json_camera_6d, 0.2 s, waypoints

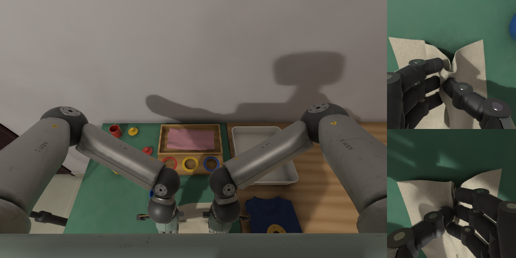R 86 345 661, -1 58 81, 0 81 -58, 0, tips 0 -6 144, 23 12 145, 0 10 147, -23 -1 145. L -86 344 662, -1 58 82, -1 -82 58, 0, tips 0 -2 142, 23 -18 146, 0 -19 146, -23 -15 145. Base. Camera 798, 0 -58 -82
{"right": {"position": [0.086, 0.345, 0.661], "rotation": [1.000, 0.007, 0.008, -0.001, 0.814, -0.581], "gripper": 0.000, "thumb": [0.000, -0.006, 0.144], "index": [0.023, 0.012, 0.145], "middle": [0.000, 0.010, 0.147], "ring": [-0.023, -0.001, 0.145]}, "left": {"position": [-0.086, 0.344, 0.662], "rotation": [-1.000, 0.002, -0.012, -0.008, -0.817, 0.576], "gripper": 0.000, "thumb": [0.000, -0.002, 0.142], "index": [0.023, -0.018, 0.146], "middle": [0.000, -0.019, 0.146], "ring": [-0.023, -0.015, 0.145]}, "base": [0.000, 0.000, 0.000]}

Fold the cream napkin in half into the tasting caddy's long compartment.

{"right": {"position": [0.085, 0.283, 0.598], "rotation": [1.000, 0.008, 0.008, -0.002, 0.814, -0.580], "gripper": 0.000, "thumb": [0.000, -0.001, 0.141], "index": [0.023, 0.012, 0.145], "middle": [0.000, 0.003, 0.144], "ring": [-0.023, 0.000, 0.145]}, "left": {"position": [-0.084, 0.282, 0.600], "rotation": [-1.000, 0.007, -0.008, -0.010, -0.815, 0.580], "gripper": 0.000, "thumb": [0.000, -0.003, 0.141], "index": [0.023, -0.017, 0.146], "middle": [0.000, -0.016, 0.145], "ring": [-0.023, -0.014, 0.145]}, "base": [0.000, 0.000, 0.000]}
